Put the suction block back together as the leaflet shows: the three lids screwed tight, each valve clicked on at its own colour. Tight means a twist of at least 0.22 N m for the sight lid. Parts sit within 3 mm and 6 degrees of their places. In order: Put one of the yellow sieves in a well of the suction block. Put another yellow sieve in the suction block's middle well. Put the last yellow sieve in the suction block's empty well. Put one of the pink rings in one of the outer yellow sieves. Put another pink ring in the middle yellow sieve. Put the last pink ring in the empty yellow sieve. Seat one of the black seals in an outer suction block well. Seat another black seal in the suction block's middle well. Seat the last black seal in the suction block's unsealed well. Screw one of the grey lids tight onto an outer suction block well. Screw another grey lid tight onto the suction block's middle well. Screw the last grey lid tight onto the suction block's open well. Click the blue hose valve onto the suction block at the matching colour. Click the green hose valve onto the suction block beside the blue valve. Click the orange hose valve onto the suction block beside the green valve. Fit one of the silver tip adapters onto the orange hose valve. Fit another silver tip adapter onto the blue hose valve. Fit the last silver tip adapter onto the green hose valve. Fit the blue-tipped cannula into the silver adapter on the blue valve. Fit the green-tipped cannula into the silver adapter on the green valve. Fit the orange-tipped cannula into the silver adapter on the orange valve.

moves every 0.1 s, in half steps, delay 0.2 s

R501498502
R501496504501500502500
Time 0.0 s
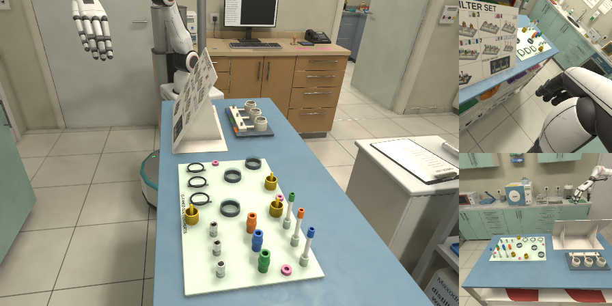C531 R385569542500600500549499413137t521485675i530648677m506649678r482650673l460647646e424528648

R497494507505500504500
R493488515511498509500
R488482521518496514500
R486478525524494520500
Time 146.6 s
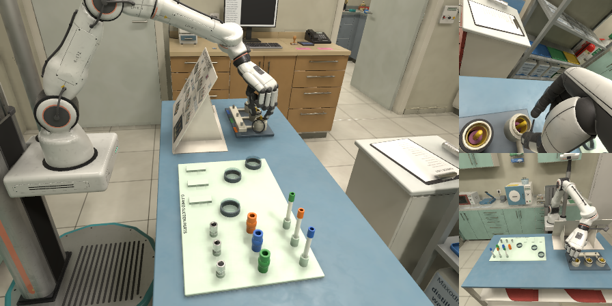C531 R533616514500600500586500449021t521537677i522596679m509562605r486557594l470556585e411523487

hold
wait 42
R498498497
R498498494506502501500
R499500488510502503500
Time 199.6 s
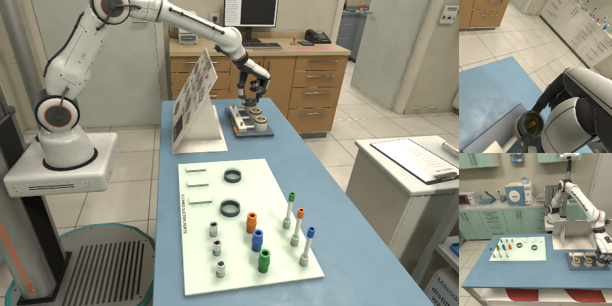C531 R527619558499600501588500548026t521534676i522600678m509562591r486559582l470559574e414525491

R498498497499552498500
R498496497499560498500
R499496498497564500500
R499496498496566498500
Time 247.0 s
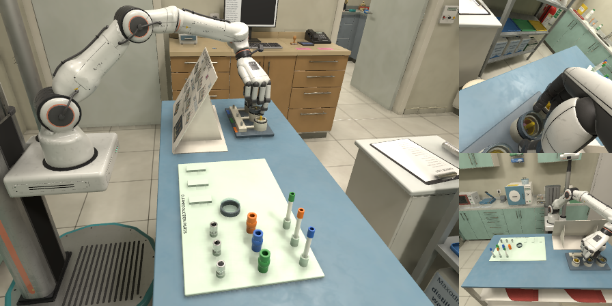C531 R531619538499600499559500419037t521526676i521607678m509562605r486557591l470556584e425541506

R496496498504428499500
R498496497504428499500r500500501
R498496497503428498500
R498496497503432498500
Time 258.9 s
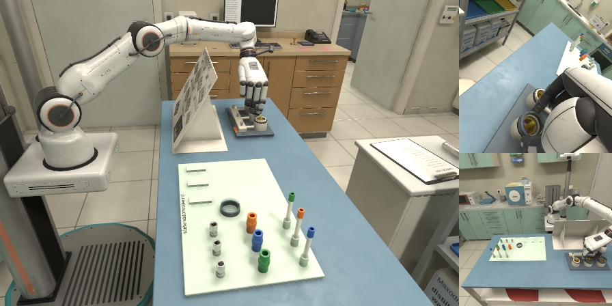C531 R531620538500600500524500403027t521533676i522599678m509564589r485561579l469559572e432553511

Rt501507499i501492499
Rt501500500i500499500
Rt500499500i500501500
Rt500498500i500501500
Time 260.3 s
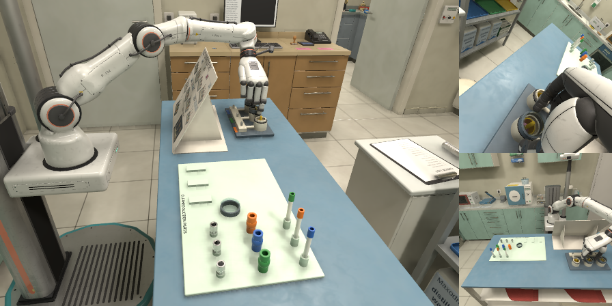C531 R531620538500600500527500404037t522526676i522607678m509562602r486558588l469556580e432552510

R497496500502428499500r500500503l500500502
R497494500502426499500r500500503l500500502
R497494500502426499500
R498494497503428498500l501499501
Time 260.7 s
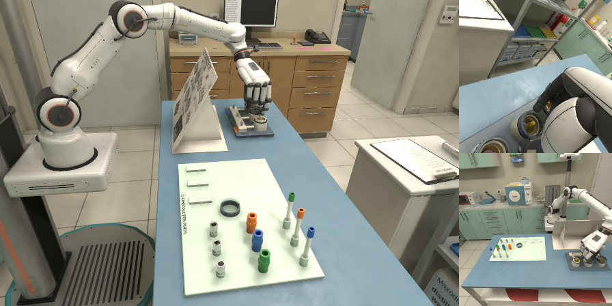C531 R531620538499600499568500427037t522526676i522607678m509561605r486558591l469556582e421535503

R498496497503428498500l501499501
R498496497504430499500
R498496497503434500500
R499494496504442499500
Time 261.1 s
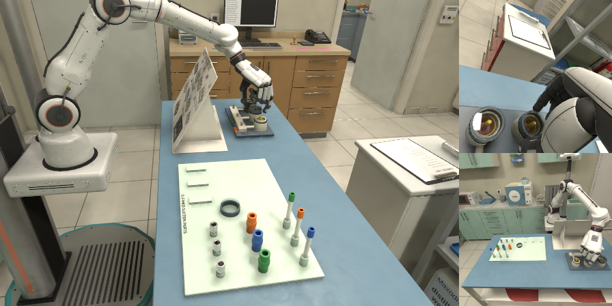C531 R531620538499600499596500473037t522526676i522607678m509561605r486558593l470556584e413525493

R499494496504450499500
R499494496503456498500
R499496496502456499500
R499498496503458500500
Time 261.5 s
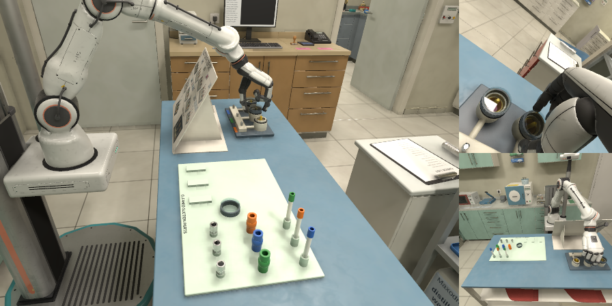C531 R531620538499600499598501518037t522526676i522607678m509561605r486558593l470555585e411522487

R499498496504456502500
R499498496503456500500
R502496496503454500500
R500498497503452500500
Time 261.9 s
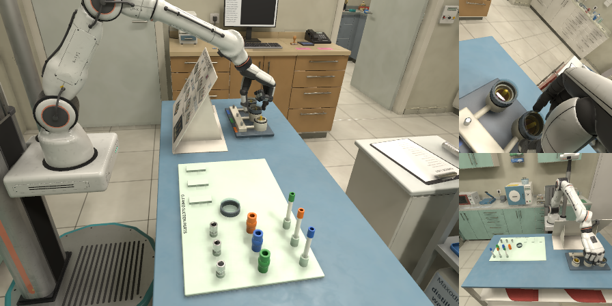C531 R531620538500600499588501548037t522526676i522607678m509561605r486558593l470555585e412523484

R500498497503456500500
R499496498504476502500
hold
hold
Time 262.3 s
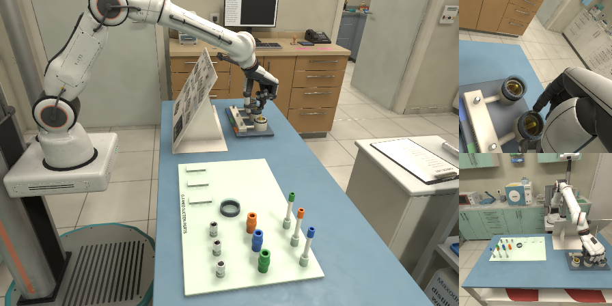C531 R531620538501600498567501575037t522526676i522607678m509561605r486558593l470555585e418526482

hold
Rt500504500i500495500
Rt500505500i500494500
hold
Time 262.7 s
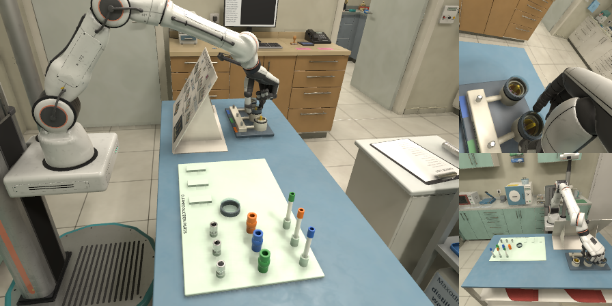C531 R531619538500600500564500577037t522526676i522607678m509561605r486558593l470555585e419526482

Rt500504500i500494500
Rt499504500i499494500
Ri500499500
Rt500503500i500495499
Rt501508498i502489497m500500496r500500497l500501497
Rt501514497i502484496m500499495r500500496l501501496
Rr500500496
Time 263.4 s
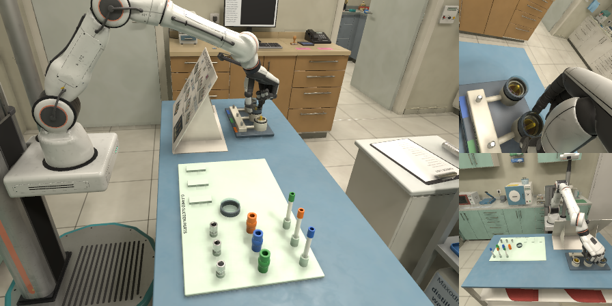C531 R531619538500600500564500576028t521532677i521600678m509561605r486558593l470555585e419526482

R498498497500506500500t501514497i502484497m500500495r500500496l501501496
R498498497499524498500m500500495r500500496
R496498498499542498500i501484497r500501496l501501497
R496498498499550498500m500500496r500501496l500501497
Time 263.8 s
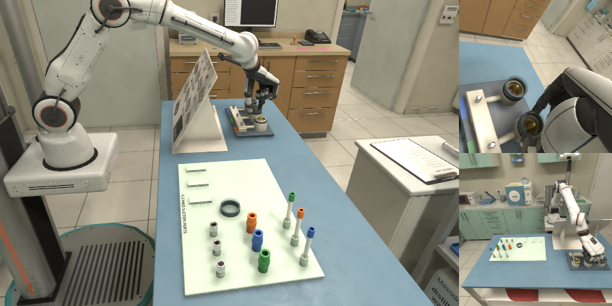C531 R531619538499600500567500574026t522533676i522599678m509561599r486557588l470557579e418526482

R499498498500548500500m500500496r500501496l500501497
R499498498499544498500
R496498498499542498500m500501497r499501496l500501497
R497498500499542498500
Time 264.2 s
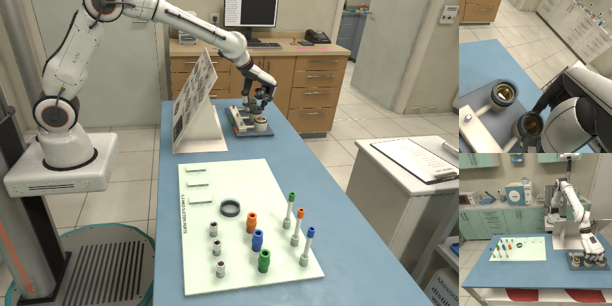C531 R531619538499600501589500546026t522533676i521599678m509561593r486558583l470558575e413523484

R497498500497542500500
R497498500497546500500m500502498r500502499l500500499
R497498500497552500500
R498498497497558500500
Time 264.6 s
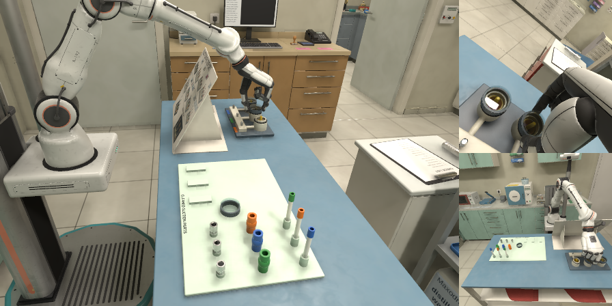C531 R531620538500600501599500516026t521533676i521599678m509562591r486559580l469559573e410522486

R499498498497564500500
R497496500497566500500
R497496500497566500500
R497498500497566500500
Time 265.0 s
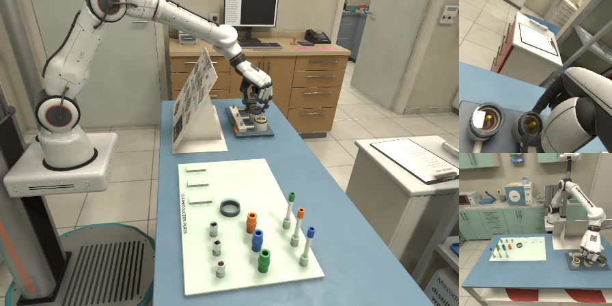C531 R531620538500600501596500472027t521533676i521599678m509564589r486561580l469559572e412524491

R497498500497556502500
R497498500497550502500
R496498498498548501500
R496498498498548501500
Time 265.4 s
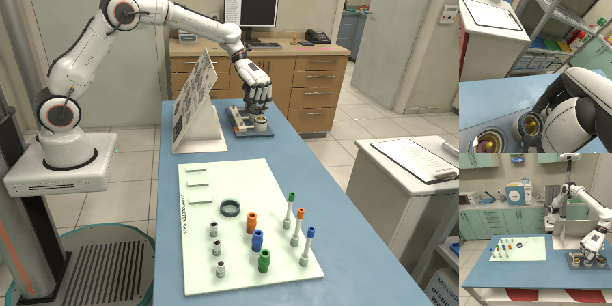C531 R531620538501600501574500433027t520533676i521599678m509564589r486561580l469559572e418531500

R496498498498546501500
R496498498498546501500t505513498
R496498498500548503500t508514498
R496498498500544503500
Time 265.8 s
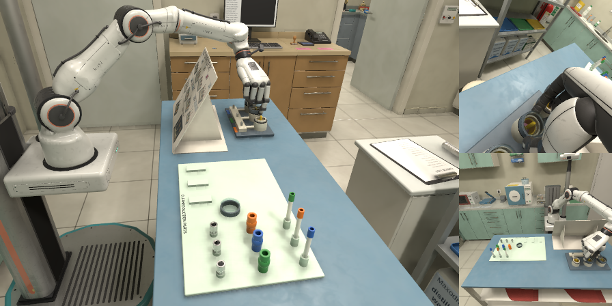C531 R531620538501600500546499411027t517533676i522599678m509564589r486561580l469559572e425541506

R496498498501528502500
Rt511514498
Rt512514498
hold
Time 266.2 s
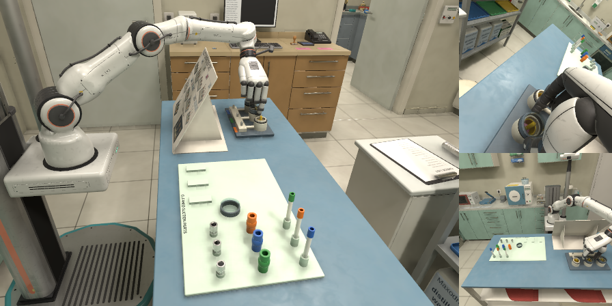C531 R532619538501600500524500403027t515533676i523599679m509564589r486561580l469559572e432552511

Rt510510499i500489498
Rt503503500i500497500
Rt500499500i500501500
Rt500499500i500501500
Rt500498500i500501500
R496500498t500497500i500501500
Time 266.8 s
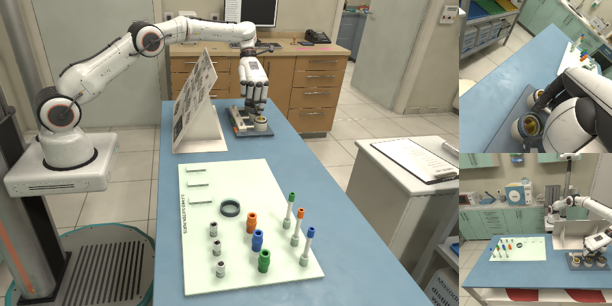C531 R531619538500600500524500403030t515532676i523602679m509564589r486561580l469559572e432553511

Rt501494500i499505499m500499503r500499502l500499502
Rt504494500i499506499m500499508l501498505
Ri498505499m500499508r500497509l501499504
Rt504498501i499502500m499500509r500498506l501498507
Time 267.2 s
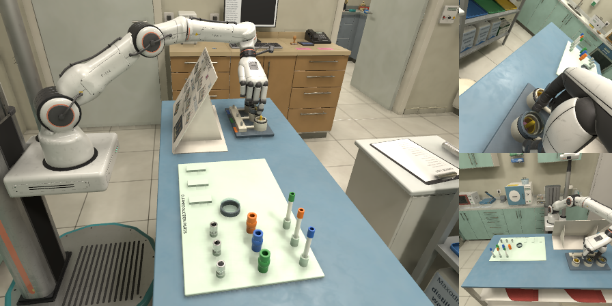C531 R531620538500600500523500403035t516528676i523605678m509563591r486560581l468558573e432553511

R499494496i499499500m499500508l500499505
R498482497t502500500i500499500m500499507r500500503l500500504
R498466497l501500502
R498446497r500500503l501500502
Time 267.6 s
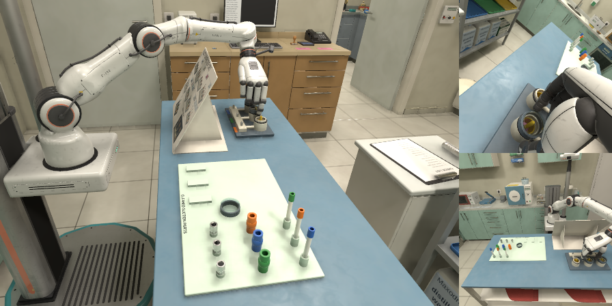C531 R531619538500600500523500403040t520525677i521608678m509562603r486558588l469556581e432553511

R498434487498496501500r500500503l501500502
R494442465498488501500r500500503l500500502
R489454444500480500500r500500503l500499502
R484464430500474500500
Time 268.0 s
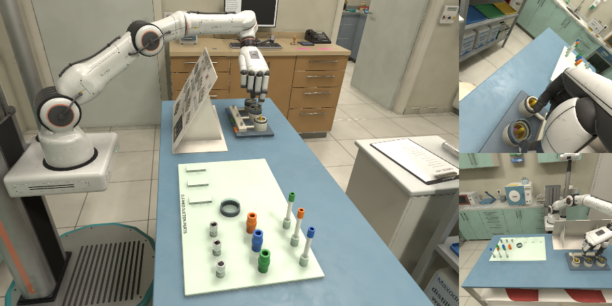C531 R531608536500600500526500403039t521525676i521608678m509561605r486557592l470556583e432552510

R482468417500468500500l501499500
R481474408500464500500l501500500
R480478401502462499500
R480482401502462499500
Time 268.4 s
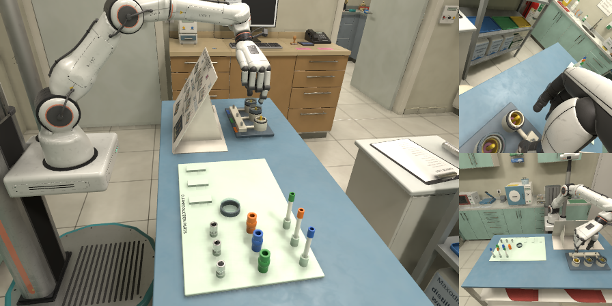C531 R528601520500600500546500411039t521525676i521608678m509561605r486557594l470555585e421533499

R479486399500464500500
R480490401500464500500
R480494401499464498500
R480496396499462498500
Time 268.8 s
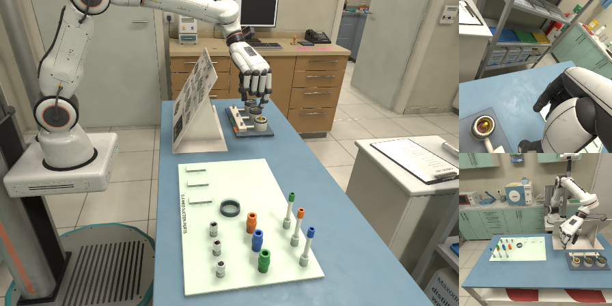C531 R524598500499600500569501428039t521525676i521608678m509561605r486557594l470555585e405519483

R480498396500462500500
R479498399500464500500
R480496396500464497500
R480496401500466497500
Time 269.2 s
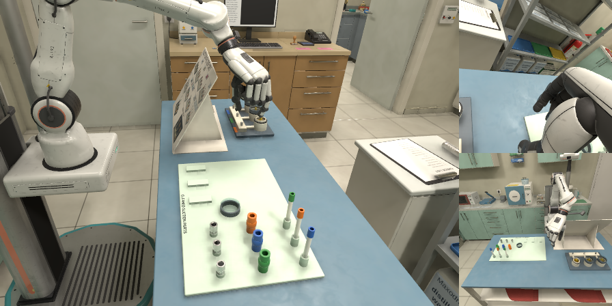C531 R519598478499600500587501451039t521525676i521608678m509561605r486557594l470555585e391513473

R482498407500468500500
R484498416500470500500
R483500418499470498500
R484502420499470498500
